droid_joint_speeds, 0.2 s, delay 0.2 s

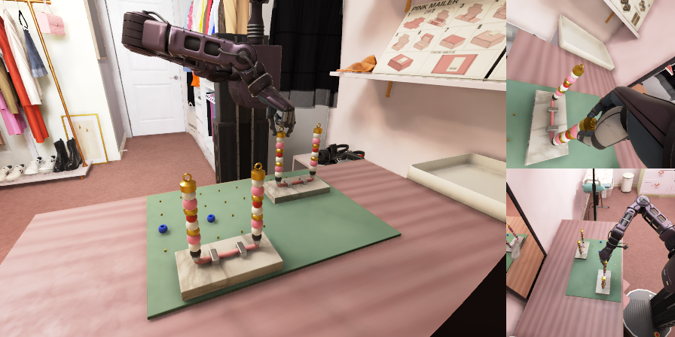R joints 116 55 -118 123 87 -42 20, 450 -109 196, 0 0 -100, 66 75 0, 11, tips 13 25 105, 12 60 105, 6 38 63, -8 34 55, -18 33 49. Torso joints 661. Base. Camera 992 -435 370, -83 38 -41, 41 91 1

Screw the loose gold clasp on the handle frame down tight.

[0.00, 0.00, 0.00, 0.00, 0.00, 0.00, 0.00, 0.87, -0.052, 0.031, 0.000, 0.057, -0.021, 0.000, 0.000, 0.000, 0.000, 0.000, 0.000, 0.000, 0.000, 0.000, 0.000, 0.000, 0.000, 0.000, 0.00]
